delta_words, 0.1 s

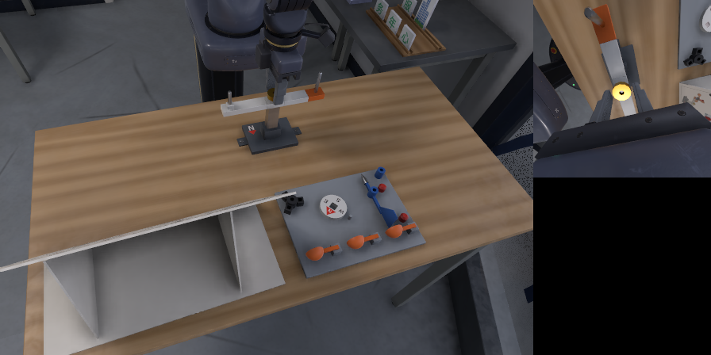R 52 516 586, -2 100 1, 33 1 -94, 38. Base. Camera 665, 6 82 57, 100 -7 0

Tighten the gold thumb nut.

R right 1 ccw 26 B500500500
